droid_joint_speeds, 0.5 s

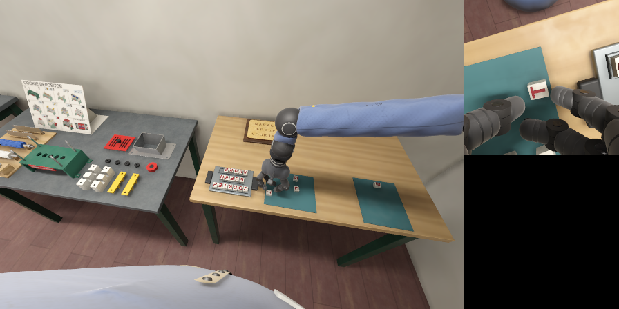R joints 87 20 -110 114 -72 -10 102, 591 11 58, -1 1 -100, 16 99 1, 11, tips 0 -30 176, 15 19 178, -15 -11 160. Torso joints 865. Base. Camera 130 21 796, 60 22 -77, 34 -94 0

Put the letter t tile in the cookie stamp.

[-0.02, 0.00, 0.00, -0.01, 0.01, -0.03, 0.05, 0.92, 0.000, 0.000, 0.000, 0.000, 0.000, 0.000, 0.000, 0.000, 0.000, 0.000, 0.000, 0.000, 0.000]
